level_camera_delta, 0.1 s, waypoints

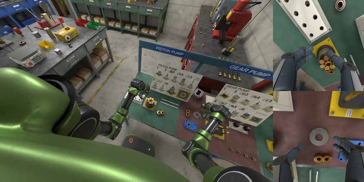R 590 820 276, 0 100 0, -24 0 -97, 76, tips 0 -47 145, 12 47 147, -12 46 147. L 72 761 420, 2 100 -3, 88 0 47, 34, tips 0 29 148, 12 -22 146, -12 -22 147. Base. Camera 1700, 0 85 53, 100 0 0

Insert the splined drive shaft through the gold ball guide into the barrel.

R500500499500499500501t500500500i500500500m500500500 L446481541499495503495t500494498i500499500m500499500 B500500500
